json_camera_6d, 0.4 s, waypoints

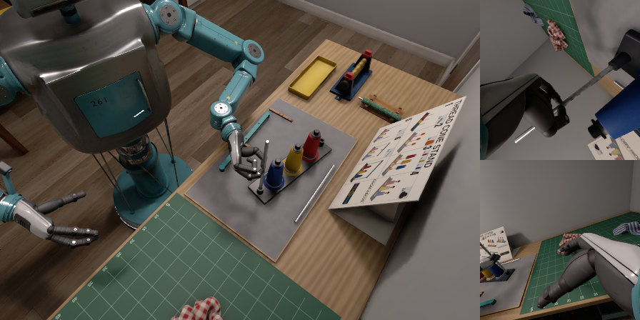R -367 130 689, 75 -8 66, 49 73 -47, 96, tips 15 -12 123, 21 106 124, 4 106 125. L 74 27 810, 91 38 -16, 41 -76 50, 0, tips 18 -37 105, 19 -55 108, 7 -45 63. Base. Camera 860, 1 -55 -84
{"right": {"position": [-0.367, 0.130, 0.689], "rotation": [0.447, -0.674, -0.588, 0.488, 0.735, -0.471], "gripper": 0.096, "thumb": [0.015, -0.012, 0.123], "index": [0.021, 0.106, 0.124], "middle": [0.004, 0.106, 0.125]}, "left": {"position": [0.074, 0.027, 0.810], "rotation": [-0.073, 0.523, 0.849, 0.409, -0.761, 0.504], "gripper": 0.000, "thumb": [0.018, -0.037, 0.105], "index": [0.019, -0.055, 0.108], "middle": [0.007, -0.045, 0.063]}, "base": [0.000, 0.000, 0.000]}

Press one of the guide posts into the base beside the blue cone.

{"right": {"position": [-0.367, 0.130, 0.689], "rotation": [0.447, -0.674, -0.588, 0.488, 0.735, -0.472], "gripper": 0.096, "thumb": [0.015, -0.012, 0.123], "index": [0.021, 0.106, 0.124], "middle": [0.004, 0.106, 0.125]}, "left": {"position": [0.074, 0.039, 0.829], "rotation": [-0.073, 0.523, 0.849, 0.408, -0.761, 0.504], "gripper": 0.000, "thumb": [0.020, -0.053, 0.096], "index": [0.022, -0.038, 0.095], "middle": [0.007, -0.045, 0.062]}, "base": [0.000, 0.000, 0.000]}
